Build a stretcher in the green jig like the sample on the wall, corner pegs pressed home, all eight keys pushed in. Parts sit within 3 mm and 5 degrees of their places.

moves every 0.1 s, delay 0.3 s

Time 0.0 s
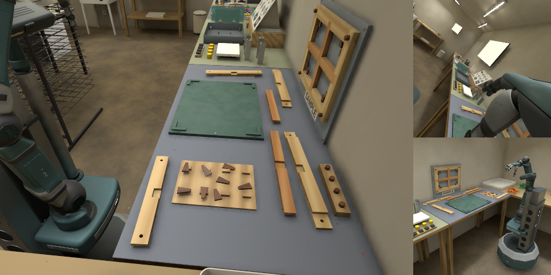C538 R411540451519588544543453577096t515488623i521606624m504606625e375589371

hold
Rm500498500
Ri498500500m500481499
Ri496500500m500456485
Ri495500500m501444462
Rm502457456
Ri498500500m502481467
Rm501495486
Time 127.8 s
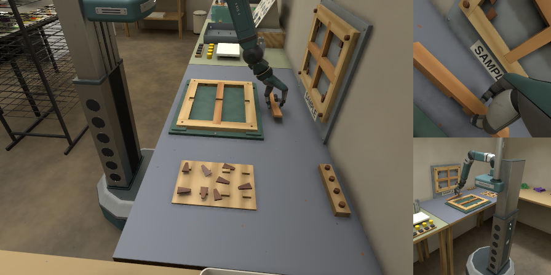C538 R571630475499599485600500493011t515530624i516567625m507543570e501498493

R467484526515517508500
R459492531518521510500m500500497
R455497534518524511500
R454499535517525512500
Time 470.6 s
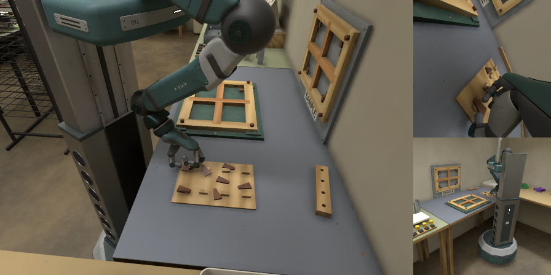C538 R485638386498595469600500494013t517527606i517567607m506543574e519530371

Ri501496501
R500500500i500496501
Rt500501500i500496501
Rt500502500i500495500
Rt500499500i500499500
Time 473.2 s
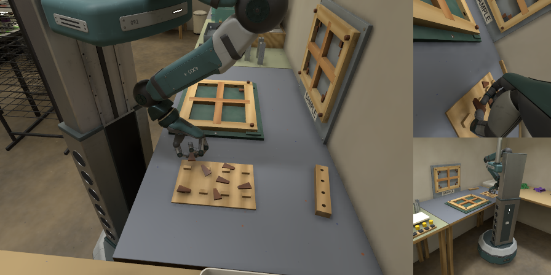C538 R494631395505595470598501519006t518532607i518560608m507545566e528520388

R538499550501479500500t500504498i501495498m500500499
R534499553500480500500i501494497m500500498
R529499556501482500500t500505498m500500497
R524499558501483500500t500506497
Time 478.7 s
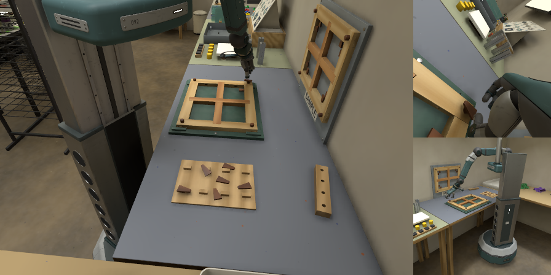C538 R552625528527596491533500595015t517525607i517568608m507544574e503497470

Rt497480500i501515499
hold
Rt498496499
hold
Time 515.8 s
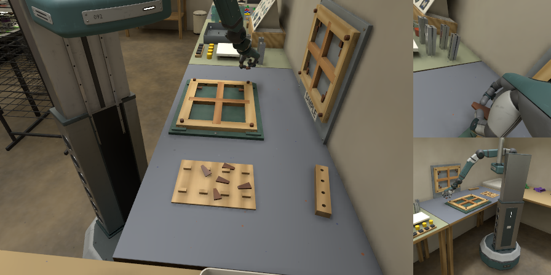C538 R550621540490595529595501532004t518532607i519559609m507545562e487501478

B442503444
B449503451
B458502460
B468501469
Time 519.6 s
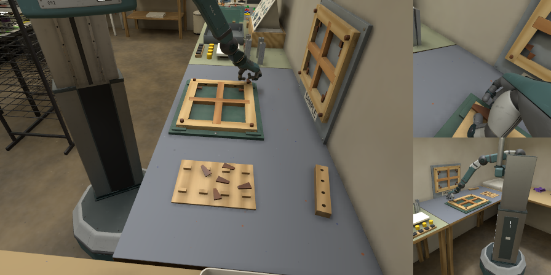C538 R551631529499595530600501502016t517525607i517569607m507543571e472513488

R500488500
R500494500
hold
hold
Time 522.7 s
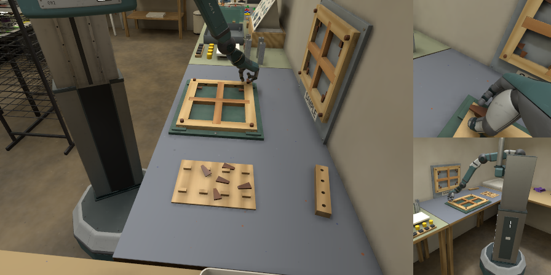C538 R550629529502593536600500495016t515524624i516567625m507544574e472510488

Rt500505500i500495500
Rt500504500i500495500
Rt500504500i500499500
Rt500505500
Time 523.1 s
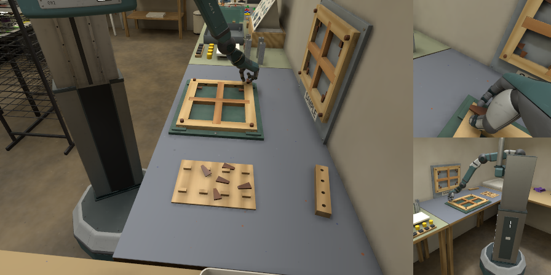C538 R550629529502593536600500495009t515529624i516561626m507544574e472510488

Rt500505500
Rt500501499i500497499
Rm500500499
hold
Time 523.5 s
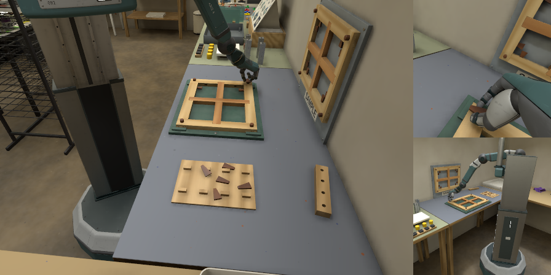C538 R550629529502593536600500495004t515533625i516561626m507544574e472510488

hold
Rm500500499
Rt500501500
R500499500
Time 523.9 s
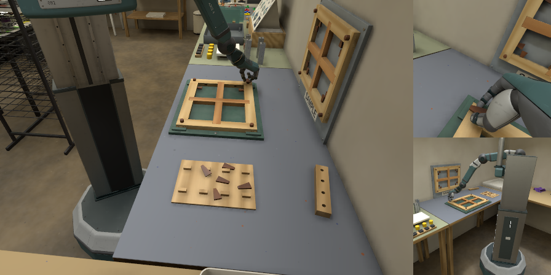C538 R550629529502593536600500495005t515532624i516560625m507544573e472510488

R500495500
R499491499
R495491496501501500500
R489494492502502500500
R477503484503504500500
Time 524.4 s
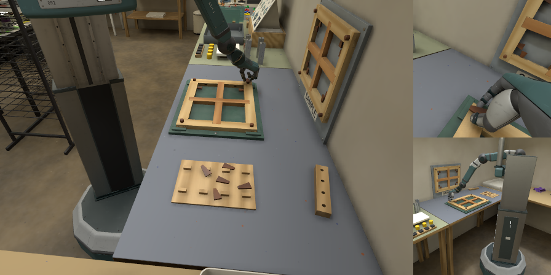C538 R550628529502593536600500495005t515532624i516559625m507544573e472509488

R467511478504506500500
R469517480504505500500i500499500
R479518486503504500500
R489516492
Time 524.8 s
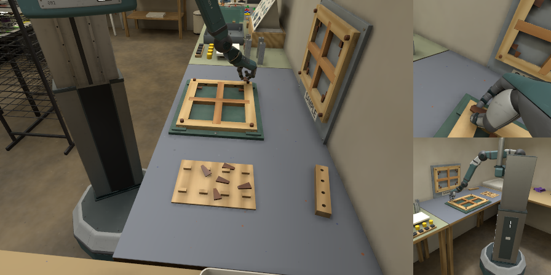C538 R543627524504592539600500491004t515532624i516559625m507544573e474502487

R496510497
R499505500
hold
hold
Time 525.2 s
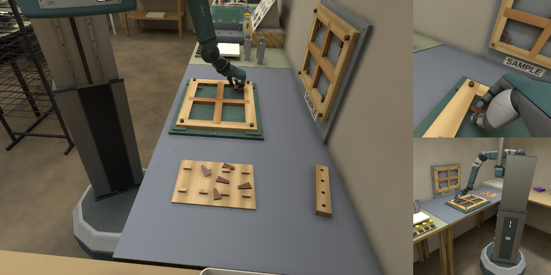C538 R535634519506591542599500486004t515532624i516559625m507544572e474506487

hold
R501500500499499500500
R501500501497497500500
R501501502497497501500
R501501503498498501500
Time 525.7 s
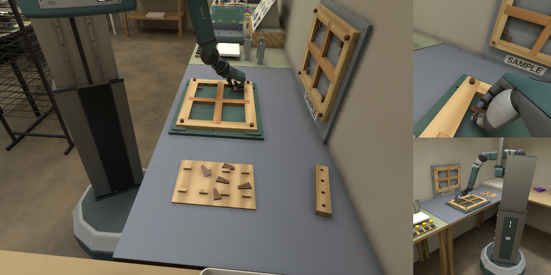C538 R535635519506591542599500486004t515532624i516559625m507544572e474506487

R501501503499499500500
R501501503
R500501502
R500501502500500500500
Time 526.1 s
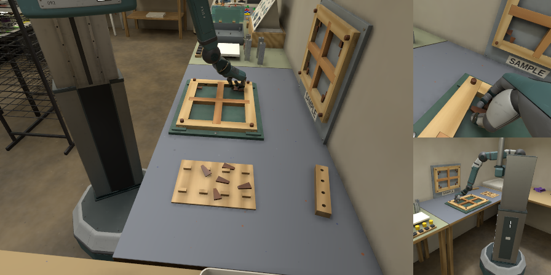C538 R535635520504592539599501489004t515532624i516559625m507544572e473506487

hold
hold
hold
R499501501498498500500
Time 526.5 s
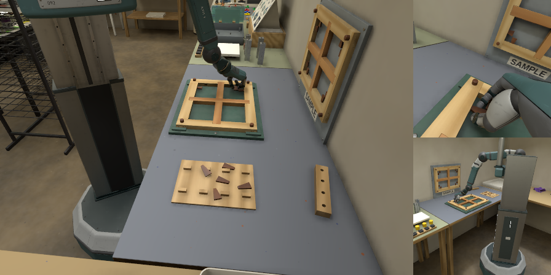C538 R536635521503592539600500490004t515532624i516559625m507544572e473506487

R500501501496496500500
R500502501495495500500t501500500
R500502500495495500500
R500502500497496500500
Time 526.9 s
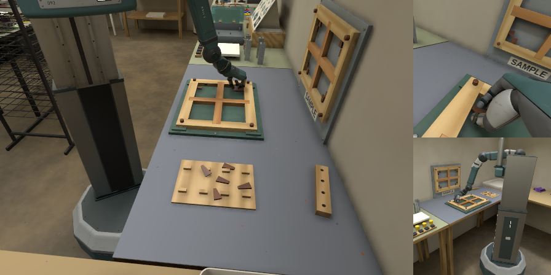C538 R536635521502593537600500492004t515533624i516559625m507544572e473506488

hold
R499502500
R499502500500500500500
R499501500
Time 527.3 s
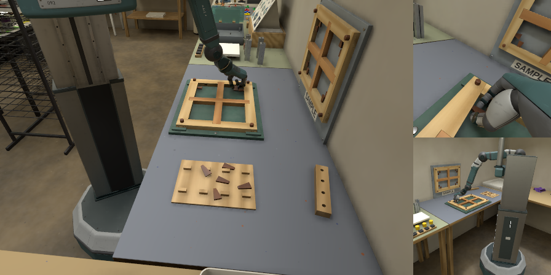C538 R536635521500595532600500498004t517532624i516558625m507544572e473506488

R499496498
R499490497t498501500
R500480498500501500500
R501475496t499501500
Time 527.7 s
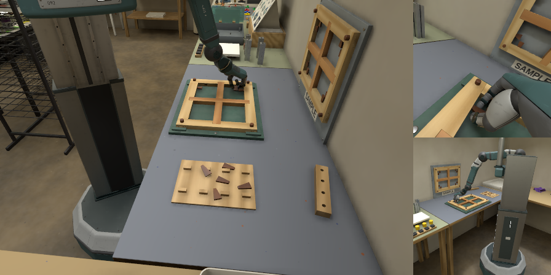C538 R535634521500595532600500498004t516532624i516559625m507544572e473505488

R508476484498501500500
R516482470496502500500
R522487458495503500500
R525491452494503500500
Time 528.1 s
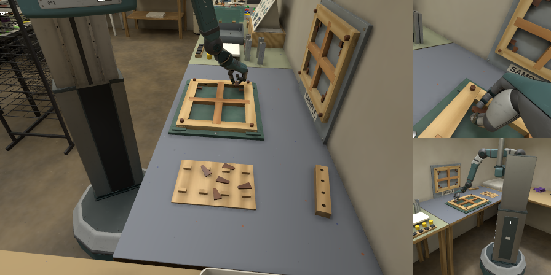C538 R537625517501595531600500497004t515532624i516559625m507544572e474496486

R525494451494502500500
R524494454494502500500t501501500
R520495463495502500500
R514496473497501501500
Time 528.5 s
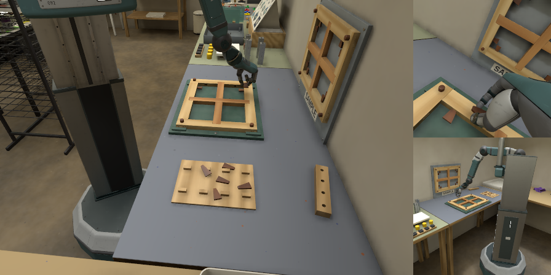C538 R546621498502597523600500493004t515532624i516559625m507544572e478492475

R507498485i500499500
R502499494499500500500
hold
Rt500502500i500498500
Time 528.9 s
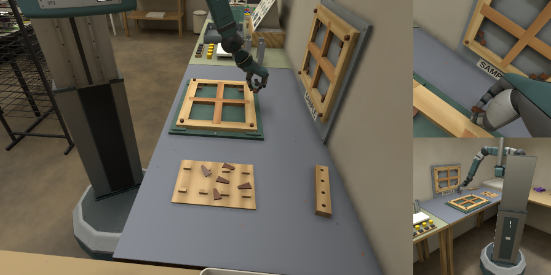C538 R552620486501598518600501491004t516532624i516559625m507544572e479492469

B499500500
R500500500 B491500500
B477500500
B462500500
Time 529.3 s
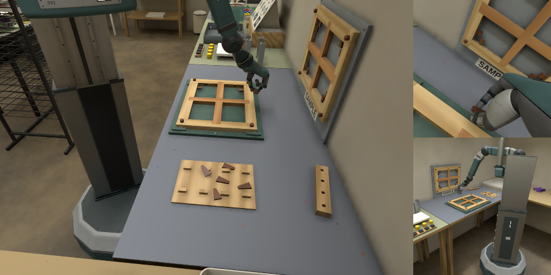C538 R552620486501598518600501491004t516533625i516559626m507544572e479492469

B450500501
B444500501
B445500500
B451500500
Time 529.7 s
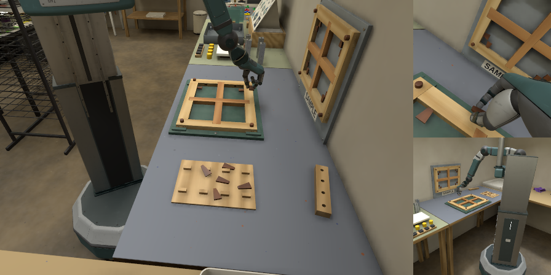C538 R546620499501598518600501491003t516533625i516559626m507544572e473492482

B462500500
B477500500
hold
hold
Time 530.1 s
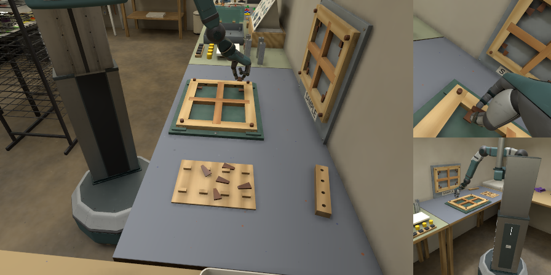C538 R536620518501598518600500492003t516533625i516559626m507544572e464492501

hold
hold
hold
R499510501
